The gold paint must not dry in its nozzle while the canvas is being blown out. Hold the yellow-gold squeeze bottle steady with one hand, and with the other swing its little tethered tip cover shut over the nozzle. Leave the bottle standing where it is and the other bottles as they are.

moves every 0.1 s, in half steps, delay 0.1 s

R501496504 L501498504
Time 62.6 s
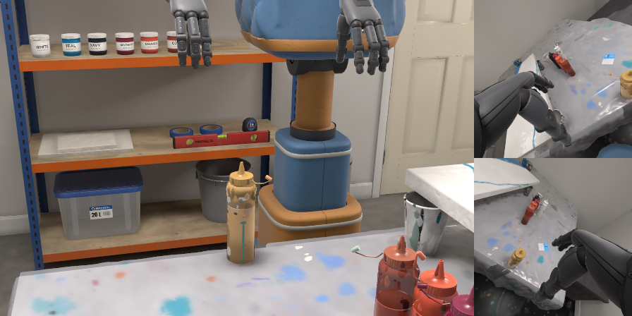C520 R480544522500600500525500403096t517487622i529606624m506607625r482607621e421445574 L559549532499600500475499597096t517513622i529394623m506393625r482393621e631491558

R501502504 L501502504e502520506
R501512504e491534511 L501512502e503556516
R501526504e486556517 L503528503e503586524
R502540501e489566514 L503540503e500600527
R501548502e492568509 L501548504e498602528
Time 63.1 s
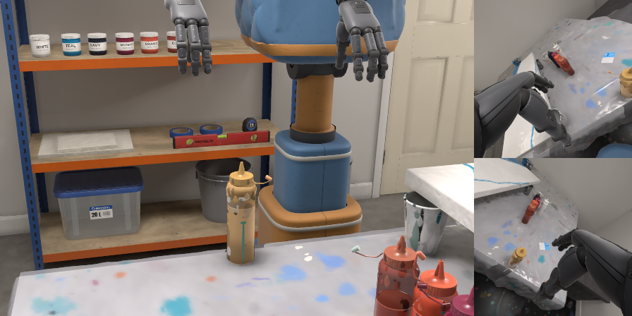C520 R480551522500600500525500403096t517487622i529606623m506607625r482607621e419455576 L559555532500600501475499597096t517513622i529394623m506393625r482393621e632507563

R501546502e495560506 L501546502e495592525
R503538503e497548503 L501540502e495578518
R503536503e499544502 L501538504e494572516
R501538504e499546502 L501540504e493574519
R501536504e499544502 L501538502e493572517
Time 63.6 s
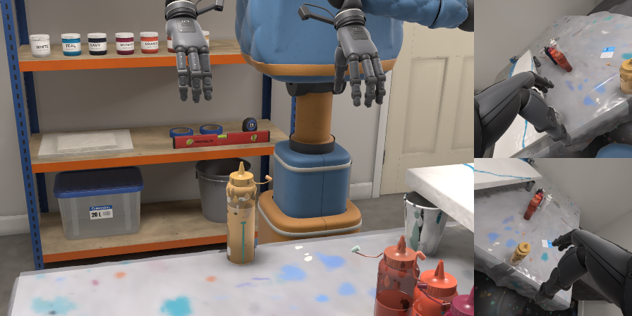C520 R480563522500600500525500403096t517487622i529606623m506607625r482607621e418469578 L559567532500600501475499597096t517513622i529394623m506393625r482393621e630529568

R501538504e500546500 L501538502e491574519
R501538502e500542500 L501536504e489574520
R501536502e500542500 L501538504e486578523
R501530504e501536502 L501532504e482578524
R503518503e501526504 L501520504e479568527
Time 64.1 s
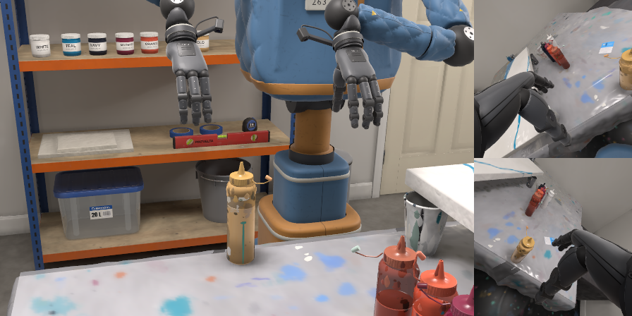C520 R480574522500600500525500403096t517487622i529606623m506607625r482607621e418480578 L559578532500600501475499597096t517513622i529394623m506393625r482393621e627550574

Re499512502 L501504502e480544525
Le489518514
hold
hold
hold
Lt501499500i500499500
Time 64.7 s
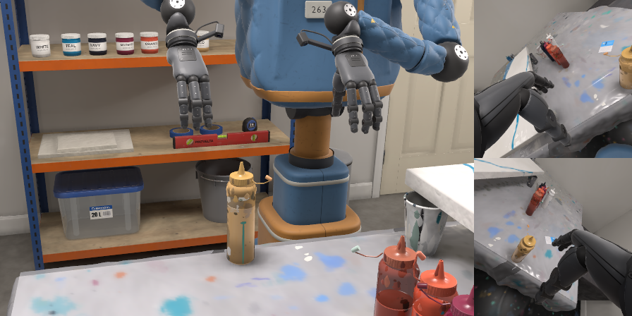C520 R480574522500600500525500403096t517487622i529606623m506607625r482607621e418482579 L559579532500600500475499597096t517513622i529394623m506393625r482393621e624556578

Lt524485503i501493497m500495499r500499500
Lt552456495i502478488m500484496r499490496
Lt558427476i504469479m500471490r498480491
Lt531411457i503471477m500463481r497475486
Lt492423456i502485486m500475486r497475482
